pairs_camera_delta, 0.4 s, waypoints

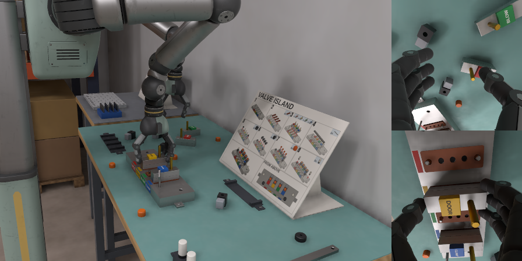R -138 88 1182, -3 95 32, 90 -11 41, 84, tips 0 -53 145, 23 40 146, 0 49 147, -23 39 147. L -93 -70 1492, -5 95 32, 100 5 0, 63, tips 0 41 145, 23 -40 147, 0 -40 147, -23 -40 147. Base. Camera 534, 4 -95 -32

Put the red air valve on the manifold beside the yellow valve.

R: position x=+2 y=-19 z=-8 rotation rx=+0.1 ry=+0.5 rz=+0.1 grip=+22 thumb thumb_x=+0 thumb_y=-11 thumb_z=+0 index index_x=+0 index_y=+19 index_z=+0 middle middle_x=+0 middle_y=+13 middle_z=+0 ring ring_x=+0 ring_y=+19 ring_z=+0 | L: position x=+49 y=+39 z=-40 rotation rx=-0.7 ry=+10.4 rz=+3.1 grip=+36 thumb thumb_x=+0 thumb_y=+20 thumb_z=+0 index index_x=+0 index_y=-18 index_z=+0 middle middle_x=+0 middle_y=-18 middle_z=+0 ring ring_x=+0 ring_y=-18 ring_z=+0 | base forward=+0 left=+0 turn_left=+0.0
